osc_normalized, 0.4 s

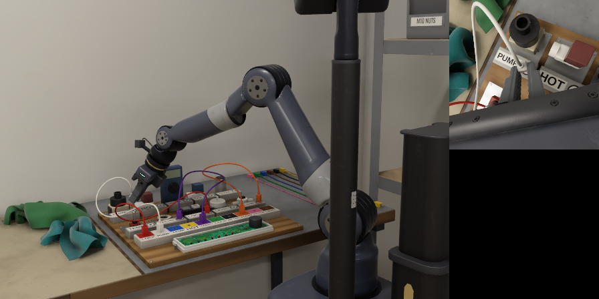R 639 261 79, 48 32 -82, 56 -83 0, 13. Base. Camera -724 911 547, 79 -57 -22, -59 -81 -3

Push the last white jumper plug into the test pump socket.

[0.004, 0.001, -0.106, 0.000, -0.013, 0.001, 1.00, 0.000, 0.000, 0.000]
